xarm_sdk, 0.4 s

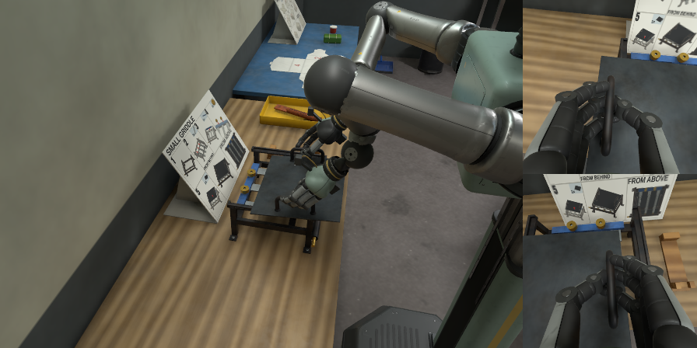R 498 -217 204, 64 0 -77, 1 -100 1, 0, tips 0 -9 143, 23 9 146, 0 9 146, -23 -11 138. L 498 31 207, 65 2 -76, 2 -100 -1, 0, tips 0 7 143, 23 -9 145, 0 -4 146, -23 12 137. Base. Camera 388 836 933, 18 -76 -62, -97 -23 -1
right.set_servo_cartesian([498.2, -216.8, 203.9, 179.5, -39.5, 0.6])
right.set_gripper_position(0)
right.move_thumb(0.0, -8.8, 143.2)
right.move_index(23.0, 9.1, 146.4)
right.move_middle(0.0, 8.8, 146.0)
right.move_ring(-23.0, -10.9, 137.7)
left.set_servo_cartesian([497.6, 31.0, 206.7, -179.4, -40.6, 0.9])
left.set_gripper_position(0)
left.move_thumb(0.0, 6.9, 143.3)
left.move_index(23.0, -9.3, 145.4)
left.move_middle(0.0, -4.2, 145.9)
left.move_ring(-23.0, 11.6, 136.7)
base.move(0.0, 0.0, 0.0)

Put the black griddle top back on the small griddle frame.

right.set_servo_cartesian([501.4, -217.9, 209.0, 179.2, -39.7, 1.3])
right.move_thumb(0.0, 25.7, 117.3)
right.move_index(23.0, -16.3, 133.2)
right.move_middle(0.0, -13.8, 134.0)
right.move_ring(-23.0, -11.6, 137.6)
left.set_servo_cartesian([499.6, 34.1, 208.7, -179.5, -40.1, 0.5])
left.move_thumb(0.0, -28.0, 115.4)
left.move_index(23.0, 14.6, 134.5)
left.move_middle(0.0, 15.6, 133.8)
left.move_ring(-23.0, 11.8, 136.8)
base.move(0.0, 0.1, 0.0)
